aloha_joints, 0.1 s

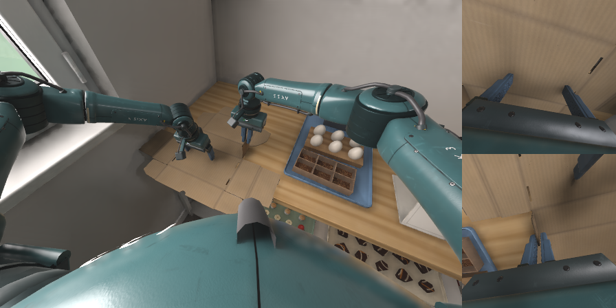R joints 85 2 -102 53 -86 78 -109, 556 -4 907, 0 0 -100, 34 94 0, 9. L joints 89 37 -116 93 -102 53 -137, 515 173 856, 22 -7 -97, 32 95 0, 100. Torso joints 432. Base. Head 6 50. Camera 102 7 1355, 64 7 -76, 10 -99 0
[1.553, 0.643, -2.029, 1.615, -1.780, 0.929, -2.394, 0.91, 1.489, 0.030, -1.782, 0.920, -1.505, 1.353, -1.905, 0.08, 0.432, 0.000, 0.000, 0.000, 0.103, 0.874]

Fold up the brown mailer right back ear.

[1.521, 0.628, -2.040, 1.583, -1.793, 0.903, -2.394, 0.91, 1.485, 0.024, -1.782, 0.900, -1.504, 1.353, -1.916, 0.05, 0.431, 0.000, 0.000, 0.000, 0.104, 0.874]
